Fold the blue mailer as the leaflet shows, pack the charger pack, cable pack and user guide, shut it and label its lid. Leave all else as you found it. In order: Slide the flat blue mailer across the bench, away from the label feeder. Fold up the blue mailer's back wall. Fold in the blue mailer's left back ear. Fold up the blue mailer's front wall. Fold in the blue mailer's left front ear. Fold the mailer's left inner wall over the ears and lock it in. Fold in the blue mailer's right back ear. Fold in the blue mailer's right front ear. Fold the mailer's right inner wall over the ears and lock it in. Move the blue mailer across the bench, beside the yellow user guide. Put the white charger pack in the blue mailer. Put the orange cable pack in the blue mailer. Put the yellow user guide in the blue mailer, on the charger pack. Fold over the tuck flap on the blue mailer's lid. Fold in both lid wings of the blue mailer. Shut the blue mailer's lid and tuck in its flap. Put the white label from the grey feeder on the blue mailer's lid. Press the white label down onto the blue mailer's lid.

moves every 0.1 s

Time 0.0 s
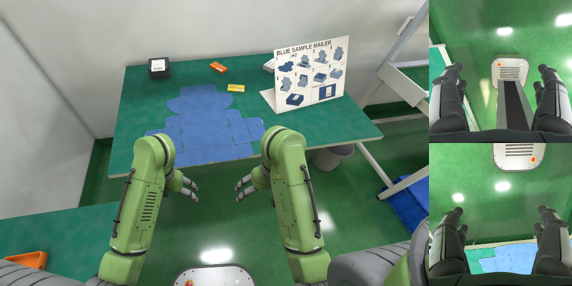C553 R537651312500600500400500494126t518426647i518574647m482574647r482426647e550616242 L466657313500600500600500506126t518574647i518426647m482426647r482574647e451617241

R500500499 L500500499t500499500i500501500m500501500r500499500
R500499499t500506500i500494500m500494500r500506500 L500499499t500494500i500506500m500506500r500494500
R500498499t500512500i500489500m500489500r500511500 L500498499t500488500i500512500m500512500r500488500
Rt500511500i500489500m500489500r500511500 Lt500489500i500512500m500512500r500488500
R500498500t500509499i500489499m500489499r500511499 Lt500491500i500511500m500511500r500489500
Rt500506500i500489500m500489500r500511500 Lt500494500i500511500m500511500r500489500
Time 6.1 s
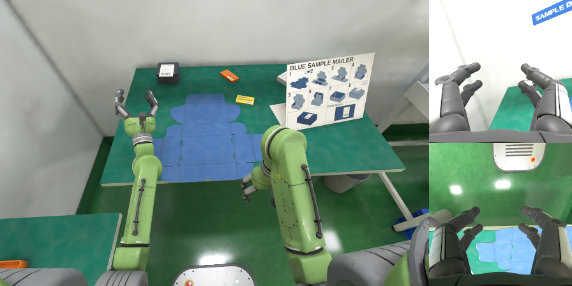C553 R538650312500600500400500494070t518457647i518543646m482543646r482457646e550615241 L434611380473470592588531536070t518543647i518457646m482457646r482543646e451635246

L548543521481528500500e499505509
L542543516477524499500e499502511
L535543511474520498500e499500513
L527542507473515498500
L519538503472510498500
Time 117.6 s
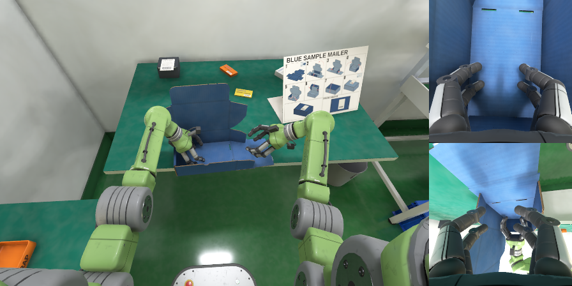C553 R538660369430569520479508403049t519467647i518532647m482533647r482467646e560624283 L482674367546588507514501401064t518540647i518459647m482461646r482541645e452611286

R528534517502509513500 L501514494499503500500
R513525519501505507500 L501514493499504500500m500498502r500498502
R504512510 L501514492499504500500r500499502
R499502503501501500500 L501514490499505500500m500498502
L501514489499505499500r500499502
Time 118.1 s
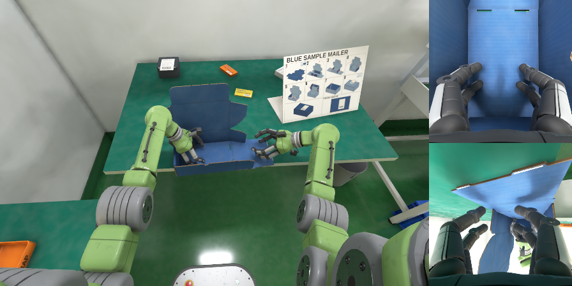C553 R546670374424558528470507405049t519467647i518532647m482533647r482467646e565626286 L483674365546589505509501400064t518540647i518459647m482458647r482538646e452611286

L500515490499504499500r500501502
R499499500 L500516492m500502501
L500517494r500505503
Lm500504500r500506502
Lm500505500r500507502
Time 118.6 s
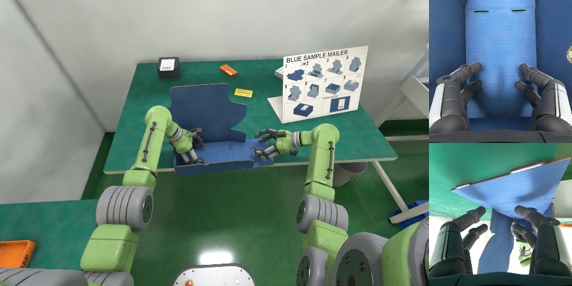C553 R546670374424558528470507405049t519467647i518532647m482533647r482467646e565626286 L483674365546588505507501400064t518540647i518459647m482457647r482536646e452611286

Lr500508502
Lm500505501r500508503
Lm500505501r500508503
R499500500 Lm500506501r500509503
R498500501 Lm500506500
Lr500510503
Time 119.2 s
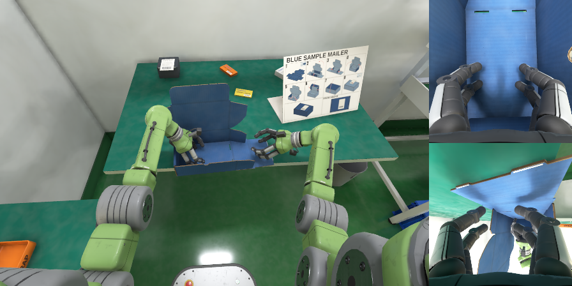C553 R546670374424559528470507405049t519467647i518532647m482533647r482467646e565626286 L483674365546588504507501400064t518540647i518459647m482458647r482537646e452610286

Lm500507500r500511503
R499500500 Lr500511502
Lm500507500r500512502
L500516492r500513502
L500514491499502500500m500507500
L500511490499503500500m500507500r500514502
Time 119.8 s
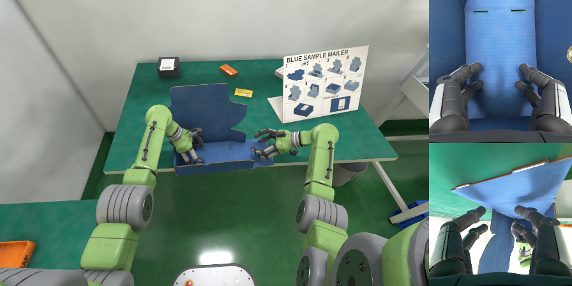C553 R546670374424559528470507405049t519467647i518532647m482533647r482467646e565626285 L483674365546589503506500400064t518540647i518459647m482459647r482536647e452610286

L500508490500503499500m500507500
L499506491500503499500r500517502
Lr500518501
L499507494m500498500
L500510496500499500500m500495500r500516500
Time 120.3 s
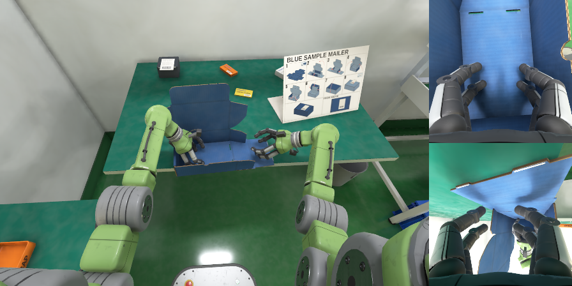C553 R546670374424559528470507405049t519467647i518532647m482533647r482467646e565626285 L483674363547588502503500400064t518540647i518459647m482465647r482540647e452610285

L500513497500498500500r500515500
L500515496500498500500
L500517495500498500500m500498500r500512500
L500517495m500497500r500511500
Lr500510501
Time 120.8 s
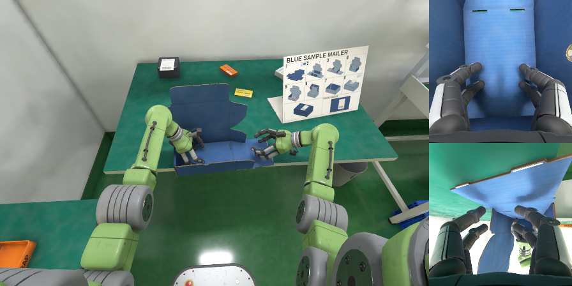C553 R546670374424559528470507405049t519467647i518532647m482533647r482467646e565626286 L483674365546589503506500400064t518540647i518459647m482462646r482544646e452610287

Lm500496501r500509502
Lr500507502
R497500505 Lm500497501r500506502
R490501519500497500500 L500514493r500505502
R482501530499496500500 L500512493r500505502
R472501527500496499500 L500511495r500505502
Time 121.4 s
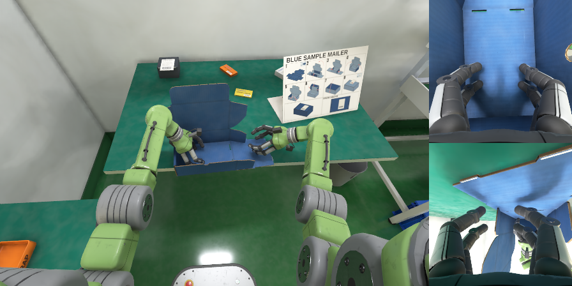C553 R542670381423558525473506404049t519467647i518532647m482533647r482467646e566623293 L483674365546589503506500400064t518540647i518459647m482459646r482543646e452610287

R465501516500498499500 L500509495m500499501r500505502
R460500504 L500507494m500499501r500504502
R458499497 L500506494r500503502
R456501493 Lr500503502
R462502492 Lr500503501
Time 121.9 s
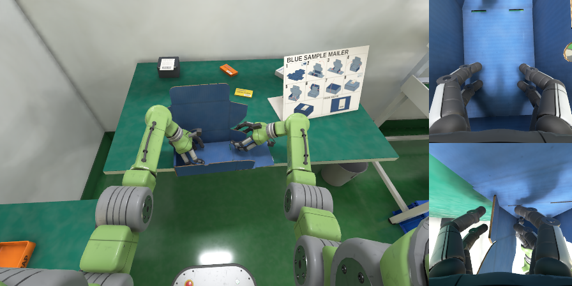C553 R525671384423559524475506403049t519467647i518532647m482533647r482467646e558625293 L483674364546589503506500400064t518540647i518459647m482458647r482542647e452610285

R478502490500501500500 Lm500501500
R493502489500502500500
R500501488500503501500 Lm500502500r500503500
R501501488
R501501487500502500500r500503500 Lm500502500r500502500
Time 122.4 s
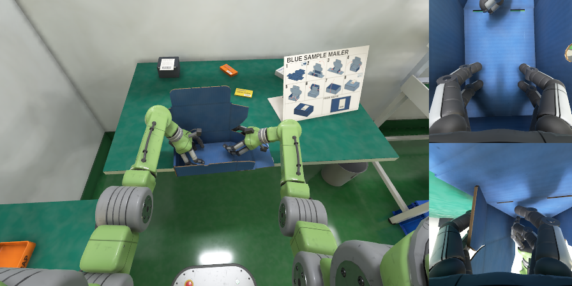C553 R517672378424559527472506404051t519465647i518532647m482533647r482464647e555628285 L483674363546589503506500400064t518540647i518459647m482459647r482543647e452610285

R500501488500502500500t500501499r500501500
R499501491t500505499i500495499m500495499r500507499 L500509496m500501500r500499500
R499500496t500509498i500489498m500489498r500512498 L500512497r500497500
R501499502t500514497i500484496m500484496r500519496 L500514497r500496500
R501498504i500487497m500487497r500519496 L500516496r500494501
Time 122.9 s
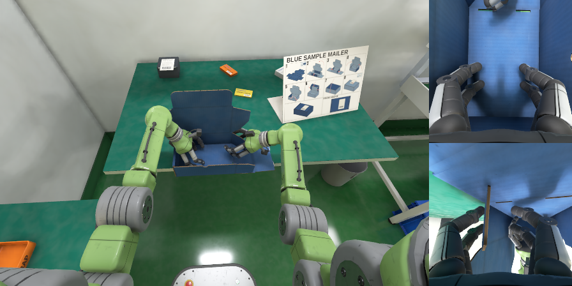C553 R518672376424559528470507405039t519468646i518523645m482524645r482467646e554630283 L483674364546589503506501400064t518540647i518459647m482462646r482547646e452610286

Rt500509499i500493499m500493499r500514498 L500516496m500498501r500492502
R499498500i500500501m500500501r500508499 Lr500489502
Rt500502501i500504502m500504502r500504500 Lm500497502r500488502
Rt499501501i500506502m500506502r500502500 Lm500496502r500486502
Rt500501500i500503501m500503501r500502500 Lr500484502
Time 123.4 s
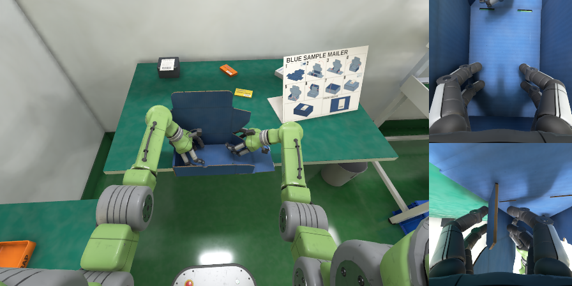C553 R518671377424559528470506405030t519473646i518519645m482519645r482472646e555629284 L483674365546589503506500400064t518540647i518459647m482462646r482548646e452610286

R499500499500500500500t500501499i500498499m500498499r500501499 Lm500496502r500483502
Rt500501499r500501500 Lm500496502r500482501
R499500499t500500499i500498499m500498499r500500499 Lm500496501r500481500
R500499499500501500500t500500499i500501500m500501500r500499500 Lm500495501r500480500
Rt500499499i500503500m500503500r500499499 Lr500479500
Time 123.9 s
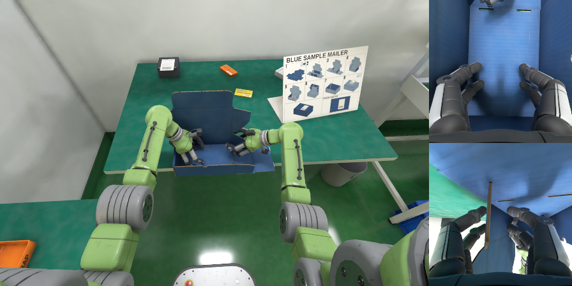C553 R518671377424559529469506405034t519469646i518519644m482519644r482468646e555630284 L483674365546589503506500400064t518540647i518459647m482461646r482546647e452610287

R507500500t500495500i500511501m500511501r500495500 Lr500479500
R527499503t500493501i500514502m500513502r500493500 Lr500478499
R540498500t499493501i500513502m500512502r500493500 Lr500477499
R530499488t499498500m500508501r500497500 Lr500477499
R508501477t500502500r500502500 Lr500476498
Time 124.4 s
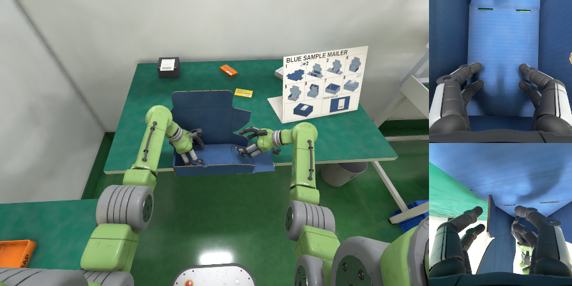C553 R529670377425559529468507405055t519462647i518533646m482532646r482461646e558629283 L483674365546589503506500400064t518540647i518459647m482460646r482545647e452610287

R485501478i500502500m500503500 Lr500475498
R470500486
R463501495r500503500 Lr500481499
R461502501r500504500 Lr500486499
R460502506 Lr500489500
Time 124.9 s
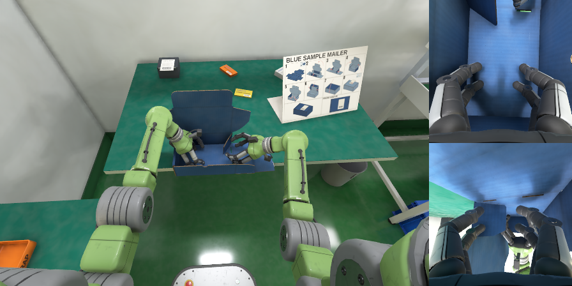C553 R519670368425559530468507405055t519464647i518535646m482536646r482462646e553633275 L483674365546589504506501400064t518540647i518459647m482460646r482532646e452611287

R465501507 Lr500491501
R479501505 Lr500492501
R496498501500500498500t500496500i500504500m500504500r500496500 Lr500494501
R515489492501499493500t500493500i500508500m500507500r500491500 Lr500495501
R525480487501497487500r500489500 Lm500496502r500496502
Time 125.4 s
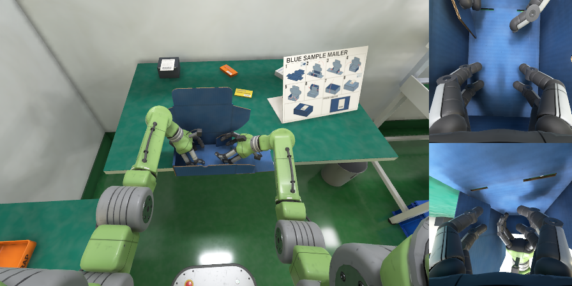C553 R509669369426560529469507405058t519463647i518537646m482537646r482465646e551632274 L483674365546589504506501400064t518540647i518459647m482461646r482533646e452611286

R525478489501496480500r500489500 Lr500498502
R519480495501495476500i500502500r500492500 Lm500495502r500499502
R517481498501495474500r500497500 Lr500500502
R516481499501495473500r500502500 Lm500494501r500502502
R516481499502495473500 Lr500503502
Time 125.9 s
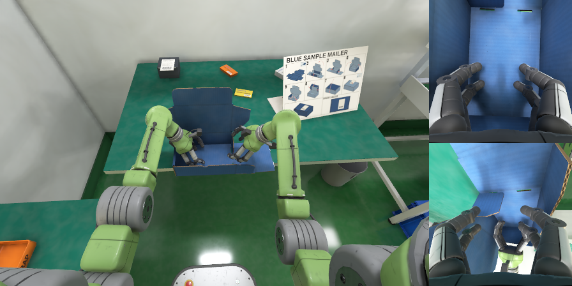C553 R522658364454585527482521404069t519457647i518543646m482542646r482454646e550627274 L483674365546589504506501400064t518540647i518459647m482462647r482534646e452611286

R516481498502495473500r500503500 Lm500493501r500504502
R517482497502496473500 Lr500505502
R518484492501496475500 Lm500492501r500506502
R521491480501496479500 Lr500507502
R521505472500497485500 Lm500491501r500508502
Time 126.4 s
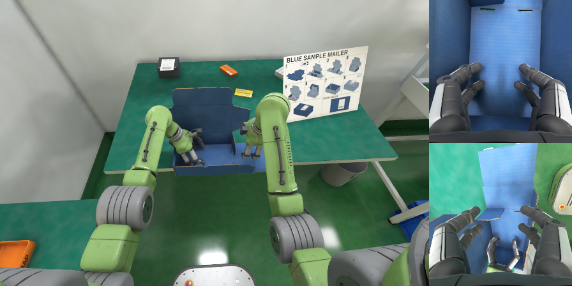C553 R533650359492595529501529404069t519457647i518543646m482542646r482457646e546624273 L483674365546589504506501400064t518540647i518459647m482463647r482535646e452610286

R514527476500499492500 Lm500490501r500508502
R506540491 Lm500489501r500509502
R499530514499500499500 Lm500489500r500511502
R491511530 Lr500512502
R480501531 Lm500489500r500514502
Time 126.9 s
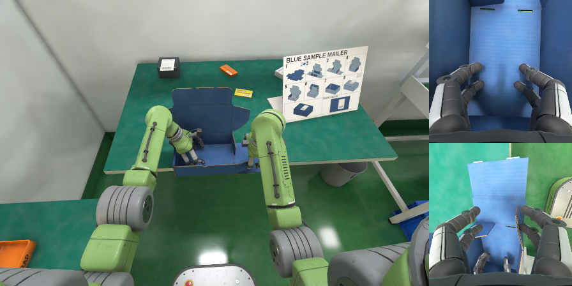C553 R535661359499596529504529404069t519457647i518543646m482544646r482457646e546628271 L483674365546589504506501400064t518540647i518459647m482460646r482535646e452611287

R470501521m500498501 Lr500514502
R463500508 Lr500515503
R460500498 Lm500491501
R460500491 Lr500516502
R464500489
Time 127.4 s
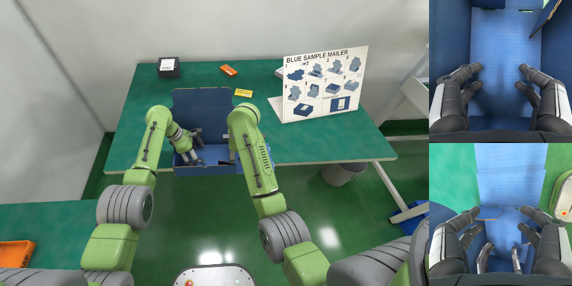C553 R518661362499596529504529404069t519457647i518543646m482541647r482457646e540626275 L483674365546589504506501400064t518540647i518459647m482458646r482536646e452610287

R479501492m500502500 Lm500493501r500517502
R499499498m500503500 Lr500518502
R524494501m500506500 Lr500519502
R543491502501501500500 Lm500494501r500519502
R551494502501506500500m500505499 Lr500520502
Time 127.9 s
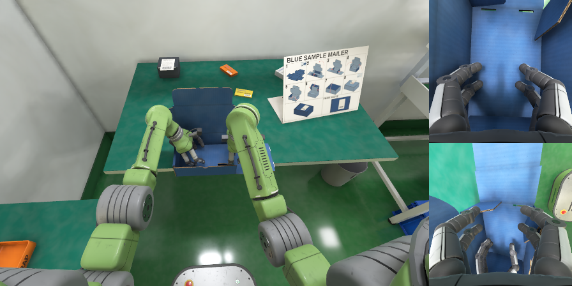C553 R522659361499596529504529404069t519457647i518543646m482542647r482457646e542626274 L483674365546589504506501400064t518540647i518459647m482459646r482537646e452610286

R552502500501510500500
R552507499502514499500m500500499 Lr500521502
R551510498503516499500m500499500 Lm500495501r500522502
R550511498503516499500m500498500
R550512498503516499500 Lr500523501
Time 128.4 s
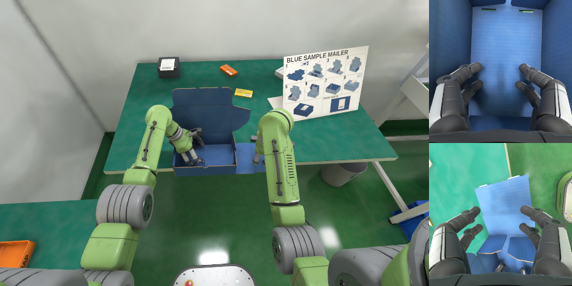C553 R548662361506595532482533407069t519457647i518543646m482544646r482457646e548629269 L483674365546589504506501400064t518540647i518459647m482458647r482537646e452610287

R550513497502515499500 Lm500496501
R550514495502513499500 Lr500524501
R548517491501509498500
R540518489501505499500 Lm500496501r500525501
R523512493 Lr500525500
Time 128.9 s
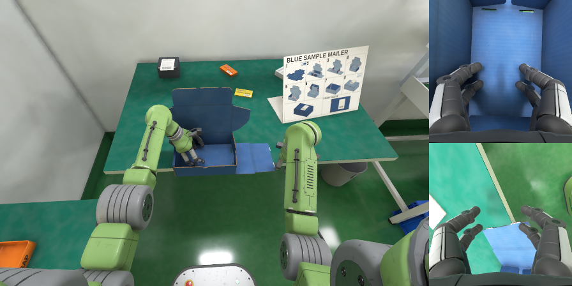C553 R573670358513594533465535413069t519457647i518543646m482543646r482457646e552632264 L483674365546589504506501400064t518540647i518459647m482459647r482538647e452610287

hold
Lm500497500r500526500
hold
R498504499 Lr500527500
R497517499500500499500 Lr500527499
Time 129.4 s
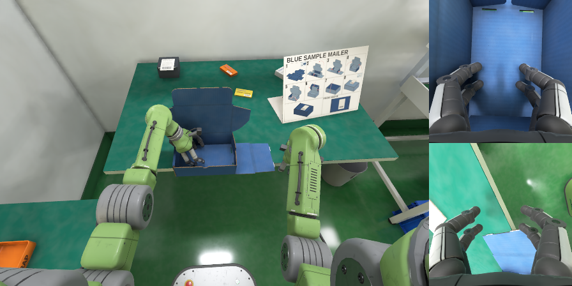C553 R575671357513593533464535414069t519457647i518543646m482543646r482457646e553633263 L483674365546589504506501400064t518540647i518459647m482459647r482538647e452610287

R492524499
R480516500 Lr500528499
R472498501 Lm500497500
R477480501 Lm500497500r500528499
R488467501
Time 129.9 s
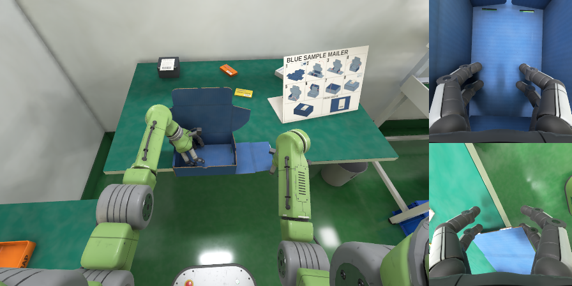C553 R567676357514593533465536414069t519457647i518543646m482543646r482457646e551634262 L483674365546589503506501400064t518540647i518459647m482460647r482539646e452610287

R492462501 Lr500529499
R490462500
R484465500500500500500
R477469499m500498501 Lm500498501
R469477499
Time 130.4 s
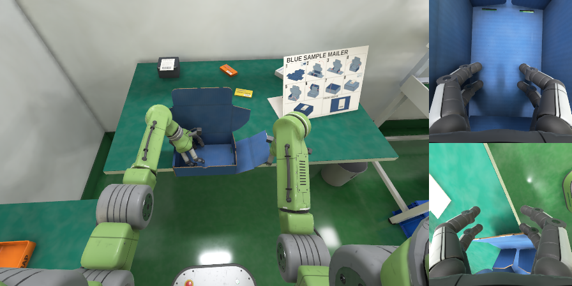C553 R559657357515593533465536414069t519457647i518543646m482544646r482457646e549628265 L483674365546589503506500400064t518540647i518459647m482459646r482542646e452610287

R465487498 Lm500499501
R463498497501499500500m500498500 Lr500525499
R465504493503496499500 Lr500524499
R471501485506491498500
R477497481508489498500 Lr500523499
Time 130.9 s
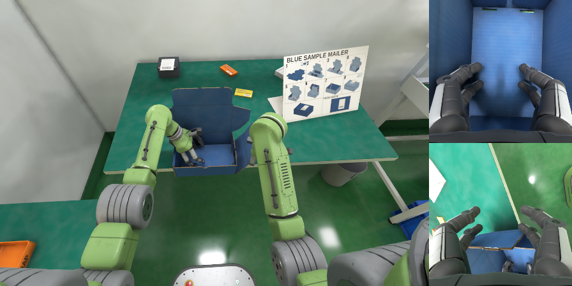C553 R542655353514591538471541413069t519457647i518543646m482542647r482457646e547629260 L483674365546589504506501400064t518540647i518459647m482460647r482543646e452610286

R478500485506493499500
R477504493 Lr500521500
R476506499m500501500 Lm500500501
R475507501 Lm500501500r500520500
R476506502
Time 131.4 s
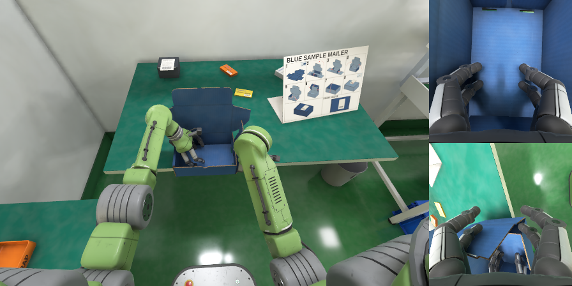C553 R531656350512589544477546414069t519457647i518543646m482542647r482456646e546630256 L483674365546589504506501400064t518540647i518459647m482459647r482544647e452610287

R479505502r500501501 Lr500518500
R487502502
R495501501r500502501 Lr500517500
Lr500516500
Rm500497500 Lr500516501
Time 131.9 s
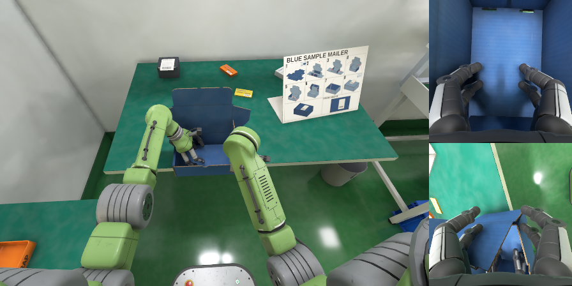C553 R525657350512589544477545414069t519457647i518543646m482545647r482457647e545630257 L483674365546589503506500400064t518540647i518459647m482459646r482543646e452610287

R497499500500499500500 Lm500501501r500515501
R491498501500496500500m500496499r500501499 Lm500502500r500514501
R487497501501492500500
R489498501501488500500 Lr500513501
R492499501502485500500t500504500i500496500m500499500r500504500
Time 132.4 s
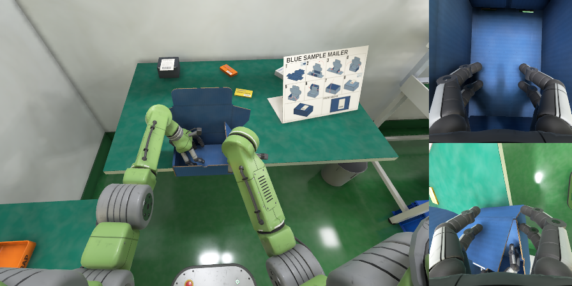C553 R521657351507589546487546412069t519457647i518543646m482544646r482456647e544630257 L483674365546589503506500400064t518540647i518459647m482458646r482543646e452610287

R495500501502483500500t500505500i500495500m500500501r500510500 Lm500503501r500512502
R496501500502482500500i500495500r500511500 L500517492500500499500
R498502500502483500500t500505500i500495500r500510500 Lm500504501r500511502
R498503499501482500500t500505500i500495500r500505500
R498503499500482499500i500495500r500505500 Lr500510501
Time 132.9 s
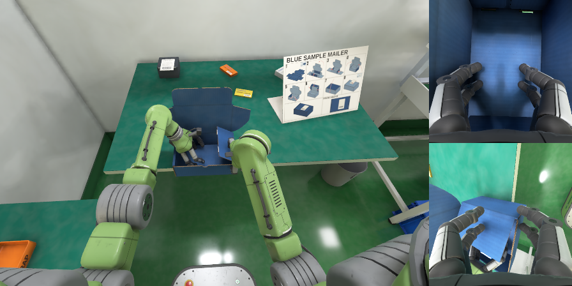C553 R520657351494587549510549414056t519464647i518537646m482544647r482461647e546632254 L483674365546589503506500400064t518540647i518459647m482458647r482543647e452610287

R497504499498482499500r500505500 Lm500505500
R496504500497483498500
R496503501496484498500 Lm500506500r500509502
R496503502495484498500r500505500 Lr500508502
R496503502495484497500t500505499i500494499m500494499r500506499
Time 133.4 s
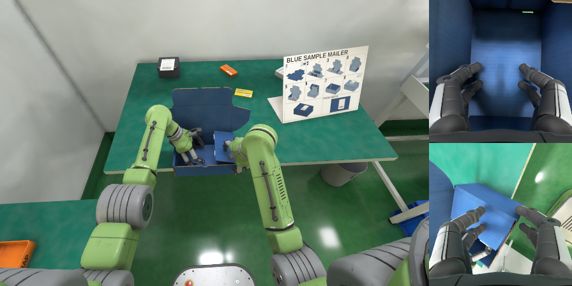C553 R518658351483590541537544418051t519466647i518533646m482544647r482463647e546632257 L483674365546589503506500400064t518540647i518459647m482458647r482543647e452610287

R495504502495484497500t500511498i500485497m500484498r500515497 Lm500506500r500507502
R495504501494484497500t500517496i500476494m500474496r500524494 Lm500507500
R496505502493486496500t500496501i500505501m500498500r500501500 Lr500506502
R496507503491488494500i500512503m500500501r500493502
R494510504489492492500t500486503i500516503m500503501r500486503 Lr500506502
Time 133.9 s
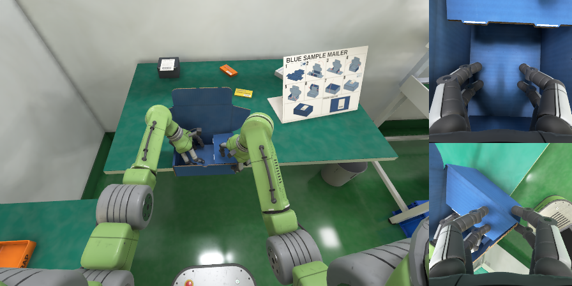C553 R516660352480595526560533427039t519472646i518527646m482533646r482473646e545629266 L483674365546589503506500400064t518540647i518459647m482459647r482541647e452610287

R495514503488495490500t499491501i500509501m500501501 Lm500507500
R496516503488496489500i500502500r500498500 Lr500506502
R498517503488497489500t499497500
R499519502488499490500t500505500i500493499m500494499r500507499
R499518501491500492500t501509499i500490498m500490498r500510498 Lr500505502
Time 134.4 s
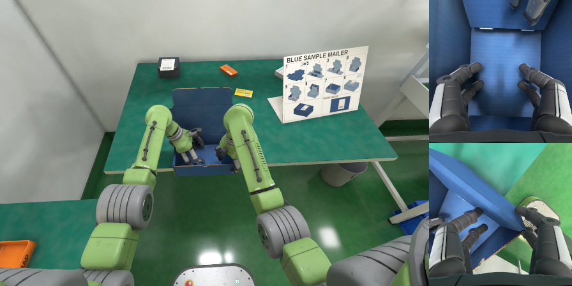C553 R515668352497600504569504427052t518463647i518532646m482533647r482468646e540623278 L483674365546588503507500400064t518540647i518459647m482460647r482542647e452610287

R500512500495501495500t501510499 Lr500504502
R500504500498501498500t500509499i500493499m500491499r500507499
Rt500507499i500493499m500491499r500505499 Lm500505499r500503501
Rt500507499i500492499m500490498r500505499
R500502502t500507499i500491498m500489498r500505499
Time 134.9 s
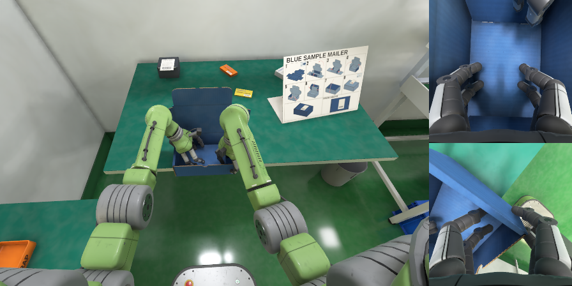C553 R515670352500600500569500427040t518470646i518526645m482528646r482478644e538622280 L483674365546589503507500400064t518540647i518459647m482460646r482542646e452610287

Rt500507498i500490498m500488497r500505499 Lr500503502
R500501501t500507498i500490497m500487497r500505499 Lm500506500r500502502
R501501501t500508498i500489497m500486497r500505499 L500516494m500505501
Rt500509498i500488497m500486497r500504499
R501500502t501510497i500488497m500485496r500504498
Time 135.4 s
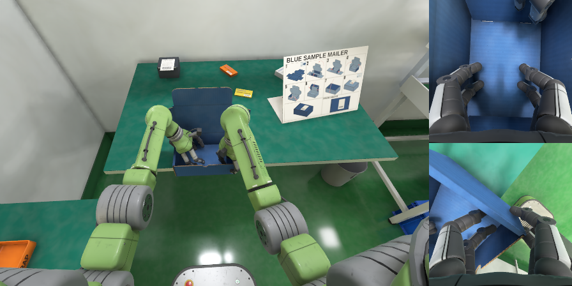C553 R516670351500600500569500427036t518471646i518523645m482526645r482485643e539623280 L483674365546588504507500400064t518540647i518459647m482461646r482541646e452610287

R502500501t501511497i500488496r500504498 Lr500502503
R502500502t501512497i500487496m500484495r500504498
R502500502t500514496i500486496m500484495r500504499
Rt500515496m500483495r500504499
Rt500516495i500485495m500483494r500504499 Lr500502502
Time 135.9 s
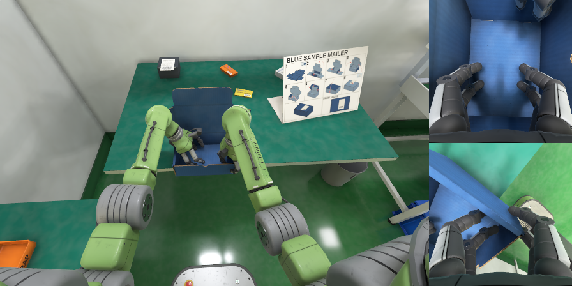C553 R517670351500600500569500428034t518471646i518521645m482522645r482490641e539623279 L483674365547588503507500400064t518540647i518459647m482461647r482541647e452610287

R501501503t501517495i500484494m500483494r500504498 Lm500504501
Ri500483493m500482493r500504498 Lr500502502
Rt501518494i500482493m500481493r500504498
R501502503t501519494i500481493m500480493r500504499
R501503503t501520493i500480492m500479492r500504499 Lm500504500r500502502
R501504503t501521493i500479491m500478491
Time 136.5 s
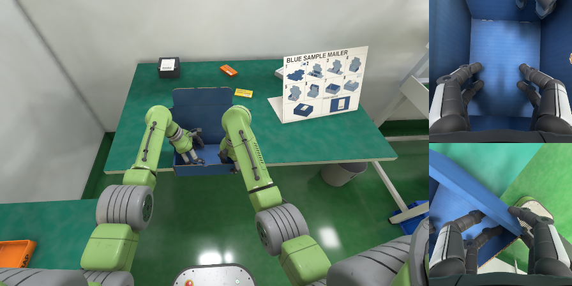C553 R517670351500600501570501428032t518472645i518520644m482522645r482496638e539623280 L483674365546588504507501400064t518540647i518459647m482460647r482540647e452610287

R501505503
Lm500504500r500502502
hold
hold
R502503504499503503500
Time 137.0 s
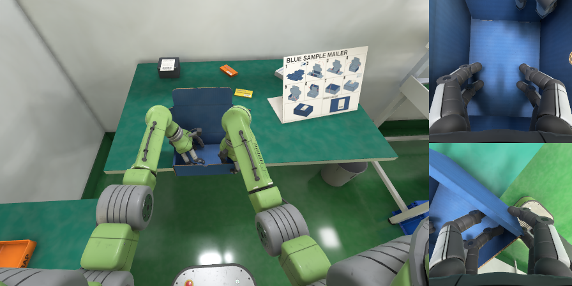C553 R517670351500600501570501428032t518472645i518520644m482521644r482498638e539623280 L483674365547588504507500400064t518540647i518459647m482460647r482540647e452610287

R504501504499503507500
R505499504499503510500
R505497504499503510500
R505496505499503510500 Lr500502501
R505495505499503509500t501523492i500482493m500480492r500501499 Lm500504499
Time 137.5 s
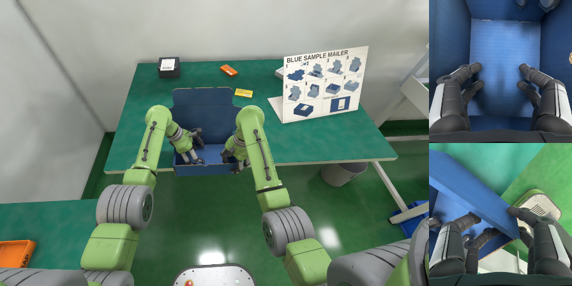C553 R517669351483599499569511428032t518471646i518519643m482520644r482498638e543624278 L483674365547588503507500400064t518540647i518459647m482460647r482541647e452610287

R506494505500503506500
R506495505
R507495504
R507494504t501523492i500484494m500482492 Lm500503501r500501502
R507494504
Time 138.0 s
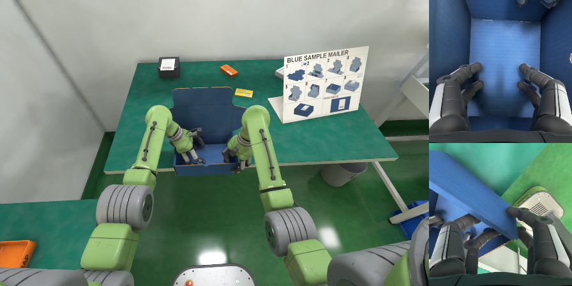C553 R518669351479598498569513429031t517470646i518517643m482519645r482498637e544624278 L484674365547588503507500400064t518540647i518459647m482460646r482541646e453610287

Rt501522493i500481492m500479490
Lr500500502
hold
Lm500503501
Rt501524492m500481491
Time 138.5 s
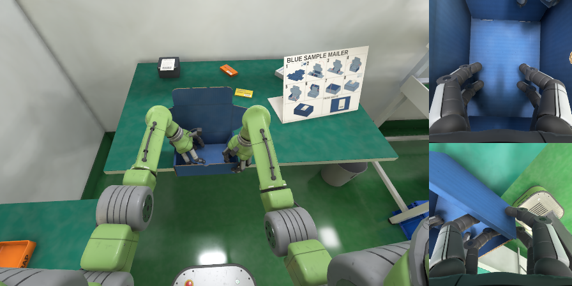C553 R519669351479598498569513429031t517469647i518516643m482517644r482497638e544624278 L484674365547588504508500400064t518540647i518459647m482460646r482541646e452610286

hold
Ri500484493 L500514494500503500500m500503501r500500502
R503497503 L503503496503507501500
R501500501 L506493498506513502500
R499502499 L508490501510519502500m500501501r500501502
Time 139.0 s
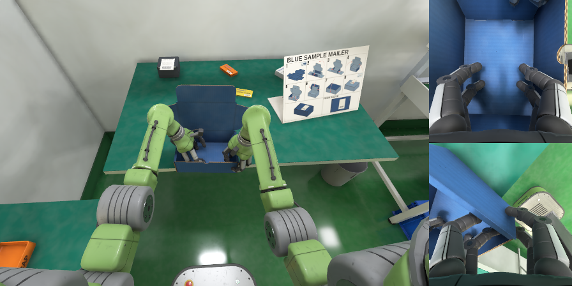C553 R519669351480598499568513428028t517472646i518516643m482516644r482496638e544624277 L485672364546589502496505400064t518539647i518459647m482463647r482540648e453610285

R498503497t502520493r500505498 L507492501512523503500m500498500r500501500
R498503497 L504497500513525503500r500500499
L503498500513526503500m500498499r500499498
L503499501513525503500t500502500
L504499502513525504500
